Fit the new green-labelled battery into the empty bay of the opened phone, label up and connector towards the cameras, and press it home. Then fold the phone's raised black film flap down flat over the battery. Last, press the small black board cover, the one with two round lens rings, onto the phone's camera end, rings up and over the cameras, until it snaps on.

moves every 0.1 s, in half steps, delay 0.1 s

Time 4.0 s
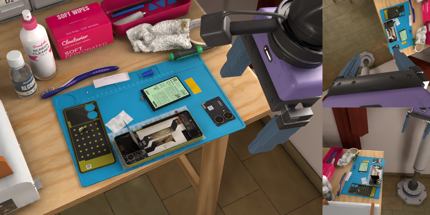C553 R524613332475596513474481595094e591521307

hold
R497506510499498502500
R493518528496498505496
R488532547492496509500
R481544562488492511500
R480548569488492511500
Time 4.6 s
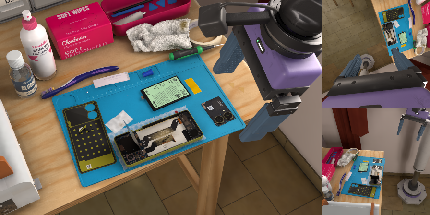C553 R521620341470595506471484595090e584522315

R482546570490492512500
R481544567490492512495
R481544567491492514500
R481544567491492514500
R480546572490492512500
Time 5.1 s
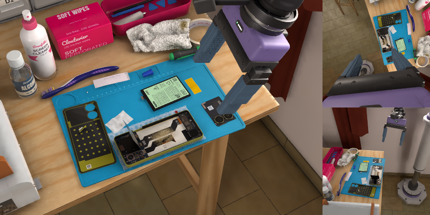C553 R516633360459591495467490594085e570526338

R478550578489490514495
R477552579487490516500
R478552580489492514500
R480550579489492514500
R478550578489490514495
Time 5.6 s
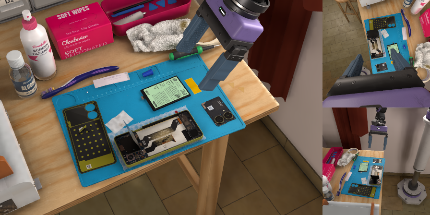C553 R510647382449584481460496592080e560541366

R478552575489492514500
R479556573489492514500
R478558559493492512500
R477560541494496511496
R478562518495498506500
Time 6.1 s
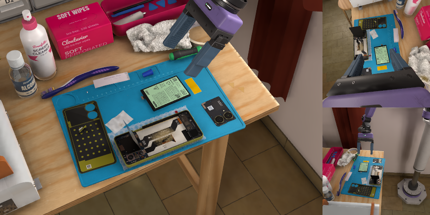C553 R504663399441575469453500588071e556563387

R481564505
R482554493
R488540493
R493522497
hold
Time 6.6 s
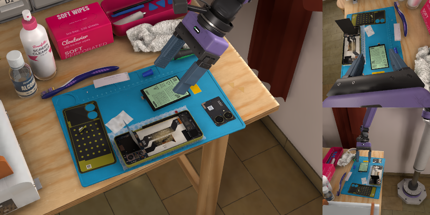C553 R500675399441574468453500588071e552575390

hold
R494510495500500500497
R485522493
R485522493
R491518495
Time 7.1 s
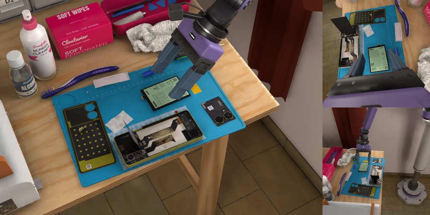C553 R498679398441574468453500588068e551577390

R496516499
R497516500
R500514500
R500512500
R500508500
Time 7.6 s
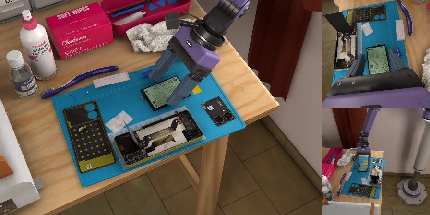C553 R497683398441574468453500588068e550582390

hold
hold
R500500500500500500487
hold
hold
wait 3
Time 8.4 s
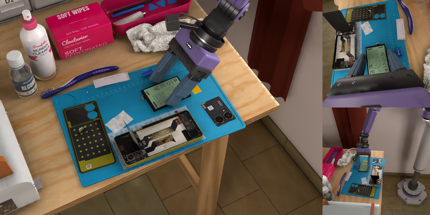C553 R497684398441574468453500588062e549582390

hold
R500498500501500498491
hold
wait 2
R500482500
R501464496
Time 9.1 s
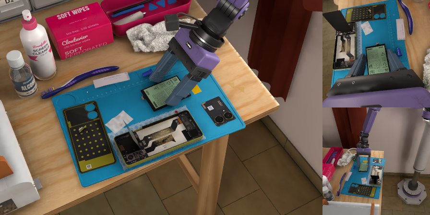C553 R497683398441574469453500588062e549580389

R503464484
R504474467500502500500
R507486447498504499500
R508496429497504500500
R509502422497504500500
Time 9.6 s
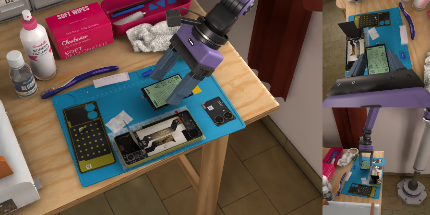C553 R498676389441574470455501589062e549572382

R511504424498504499500
R509502438498502499500
R507502457498502499500
R503500477
hold
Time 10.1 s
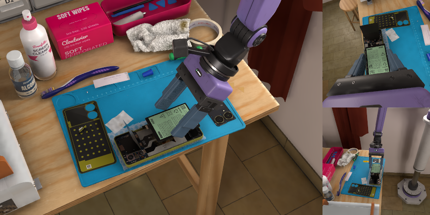C553 R500676373440574470458502591062e547569375

hold
hold
R491506498499500502500
R484512495
R482516490499500502500
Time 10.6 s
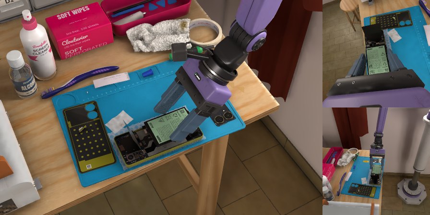C553 R498678371440574470458503591062e545571374

R484514492
R489510494
R496508499
hold
hold
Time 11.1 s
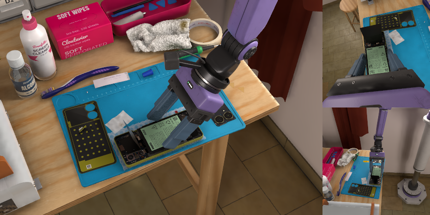C553 R496681370439574470458503591062e543574374

R500500500
hold
R500500500500500500510
R500500500500500500505
hold
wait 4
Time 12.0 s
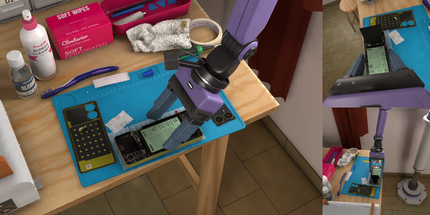C553 R496681370439574470458503591067e543574374

hold
R498498499
R498496499500500500463
hold
hold
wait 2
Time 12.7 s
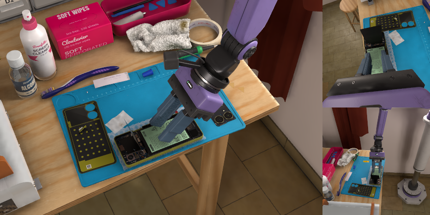C553 R496680370439574470458503591030e543573373

R500504500
R500508500
R500510500
R500510500
R501512498
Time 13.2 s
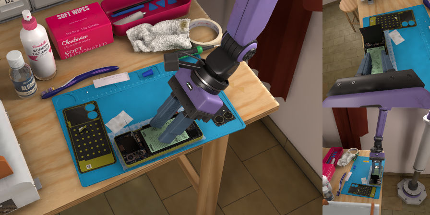C553 R496681370439573470458502591030e543574374

R501514498
R501516498
hold
R500514500500500497500
hold
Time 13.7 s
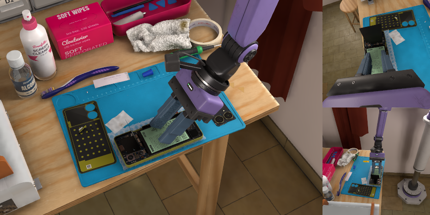C553 R496681370439573469458502591030e543575374

hold
R500496500501500496500
R500476500502500494497
R491458495
R482450493503500497492
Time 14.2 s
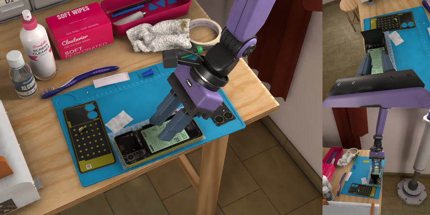C553 R496678370440574470458503591030e543572373

R466442485
R451440478
R440454472
R437474472
R448490476
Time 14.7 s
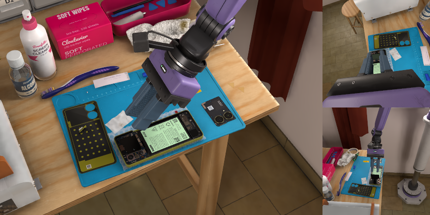C553 R482664364441575471458502590022e539561362

R463498483499500502497
R479500491499500502497
hold
R500500500500500500497
R502500501500500500497
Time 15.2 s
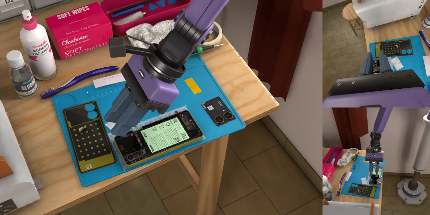C553 R477664361441575470457503590019e537562360

hold
R500500500
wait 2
R506516502501500498500
R512530504
R519528508
R525520510
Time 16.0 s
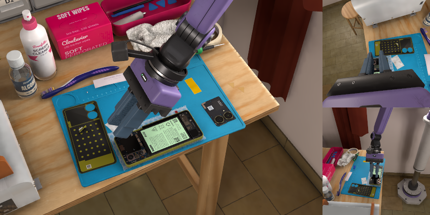C553 R478668362442576470457502590019e537565361

R530512514
R536506516
R537506517
R535510518
R531518515
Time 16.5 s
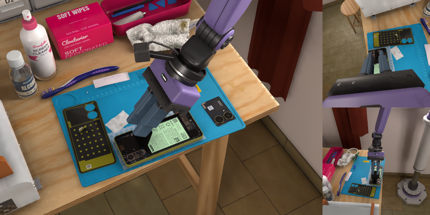C553 R487671366441576471458502591019e541565366

R528522513
R522524508
R518526507
R513526506501500498500
R509524505
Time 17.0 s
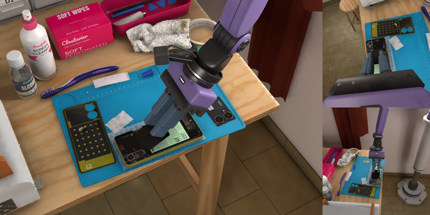C553 R494677369441576471458502591019e542570371

R506518502
R502510501
R500506500
R500506500
R500504500
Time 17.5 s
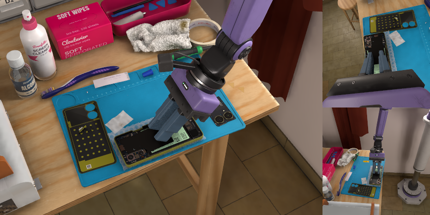C553 R495681369442576471458502591019e542573372

R500504500
R500504500
hold
hold
R503488500
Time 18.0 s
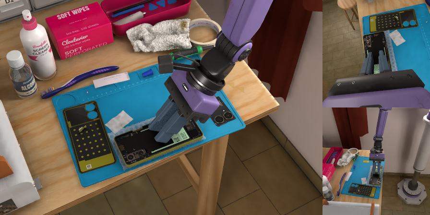C553 R495681370442576471458502591019e542573372

R506472502500500500506
R512468507
R524476515500500500521
R545488527500498500500
R562498538501496498532
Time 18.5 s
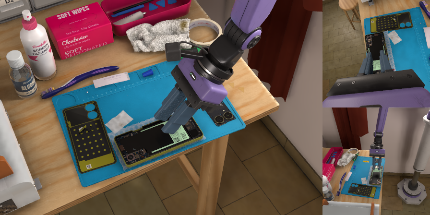C553 R499675372442576471457502590038e545568373

R572504541503496500500
R574504539503496500514
R569502538
R563502536501498498505
R549504529
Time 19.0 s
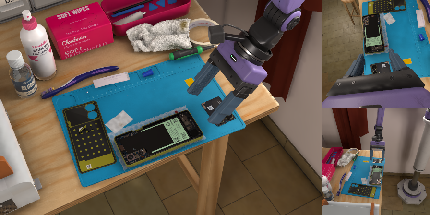C553 R520676384443577471455500589074e559566387

R532502518500498500500
R516502508
R505500504
hold
hold
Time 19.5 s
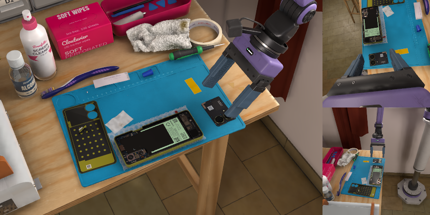C553 R524676386443577470454500589074e563566390

R497514500
R494526498
R495528496501498498500
R497526497
R497520497500500500500
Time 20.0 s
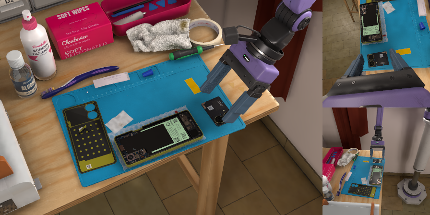C553 R523682386444577470453500588074e561572391

R497512500
R499508502
R500506500
R500504500
hold
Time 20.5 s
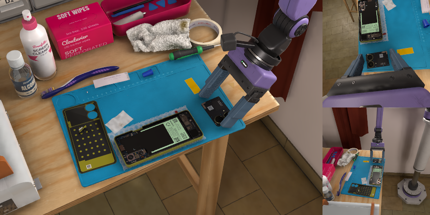C553 R523684386444577470453500588074e561574391

R500502500500500500487
hold
hold
hold
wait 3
R500502500500500500495
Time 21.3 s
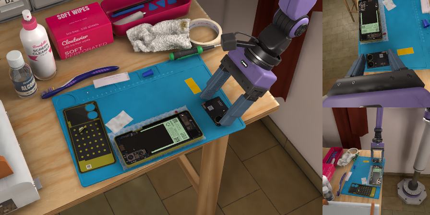C553 R523684386444577470453500588065e561574391

hold
hold
R502488501
R502472501
R500464500
R497464497
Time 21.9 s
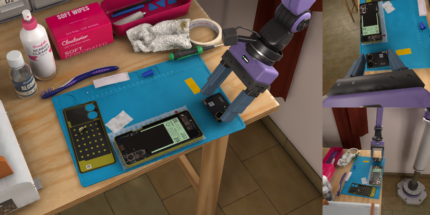C553 R523679386444577470453500588065e561569390

R486472491500500500500
R471484484
R450496472500502500500
R432504463
R423506458498502499500
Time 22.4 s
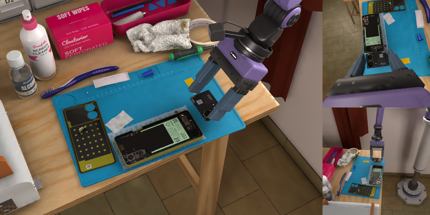C553 R513675380444577471454500589065e554566383

R422506460498504499500
R423504458
R423506458500502500500
R426506461499504502500
R432504463
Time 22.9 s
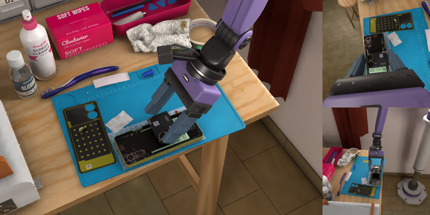C553 R492677369443577471457502590065e541570370

R449502471500502500500
R467502481
R484500492
hold
hold
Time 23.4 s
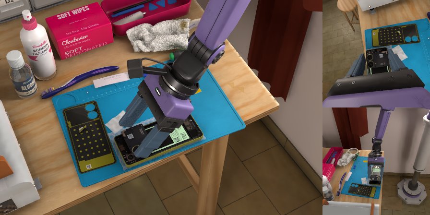C553 R483678364443577472457502590065e536571364

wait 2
R493506497498500499500
R487510494
R487512494
R489510494499502502500
R493508497
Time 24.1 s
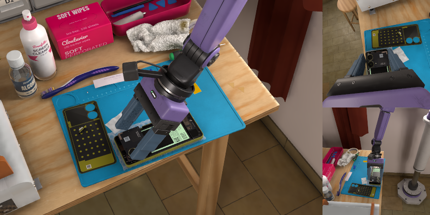C553 R481680363443577471458503591065e534574364

R498508499500500500500
R500504500
hold
R500500500
hold
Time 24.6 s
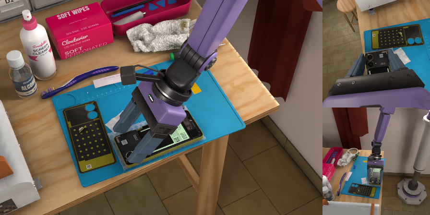C553 R480681363443577471458503591065e534575364

R500500500500500500510
R500500500500500500505
hold
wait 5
R500496503497500503500
R502490504498500506460
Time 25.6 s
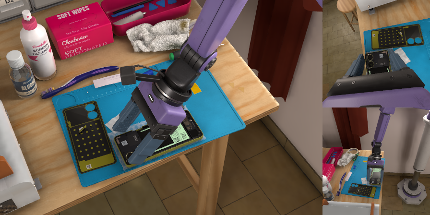C553 R480681363443577471458503591070e534575364

R502492504499502504460
R500498500499500502460
R502500501500500500500
R500500500500500500460
R500500500500500500466
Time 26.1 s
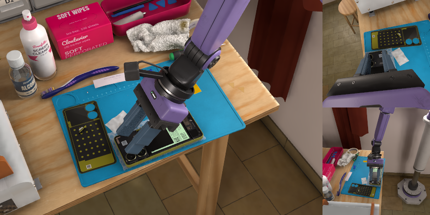C553 R481679364441575470458503591030e535574365

hold
hold
hold
hold
hold
R501504498501500498500
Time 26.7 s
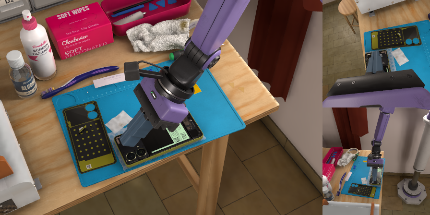C553 R481679364441575471458503591000e535574365

R501508498
R498510499500500497500
R498508499500500497500
R500508500501500498500
R500510500503500497500
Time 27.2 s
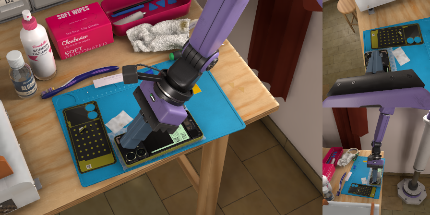C553 R481681363442576471458503591000e534575364

hold
hold
hold
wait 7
R504492498500498500511
R506476499500498500526
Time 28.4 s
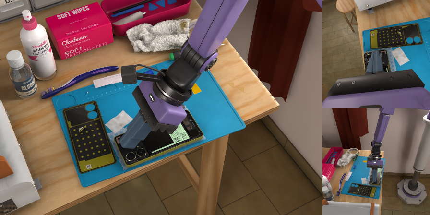C553 R480681364442577472458502591000e534575364

R507462503500500500500
R515456507498500499540
R531452515500500500540
R545448521500500500540
R551448523499500502540
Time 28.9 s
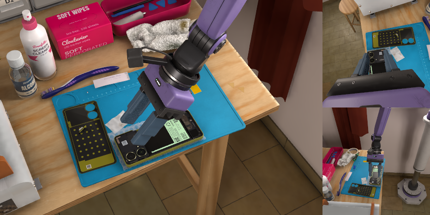C553 R486670366443577471458502591057e541563366

R549452522499500502522
R537462517
R524474512
R513488506
hold
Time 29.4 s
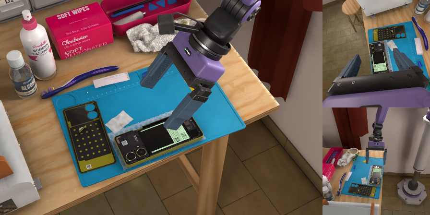C553 R496659371442576471458503591094e548554368

hold
hold
R487514494500500500479
R472530487500500500460
R460544480499500502460
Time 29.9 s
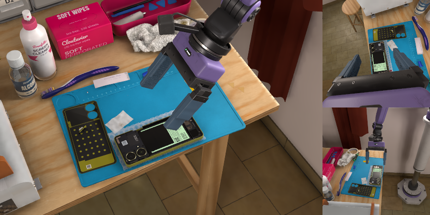C553 R494663369442576471458503591094e546557368

R451552478500500503460
R449556477
R454552478500500503460
R469542485499500502460
R484532495500502500464
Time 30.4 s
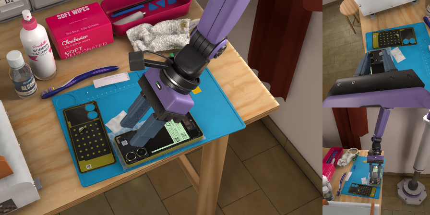C553 R482677364441575470458503591014e536572365

R493524499
R497520497
R501514498
R503510500
R501508498
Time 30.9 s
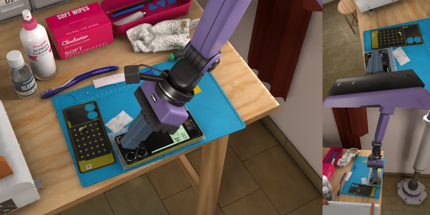C553 R481681363441575471458502591000e535576365

R503510500
R504512498
hold
hold
R501508498
R501506498
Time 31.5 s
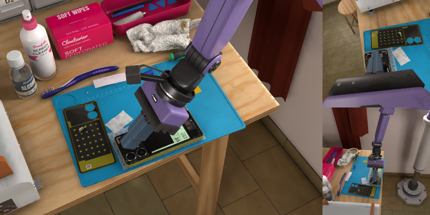C553 R481681363440574471458502591000e535576365

R500504500
R500502500
R500500500
R500496500
R499490502
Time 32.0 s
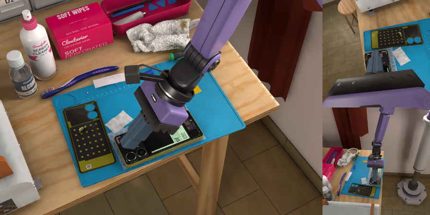C553 R481681363441575471458502591000e535576365

R500484503
R502488501
hold
hold
R504484501500498500522
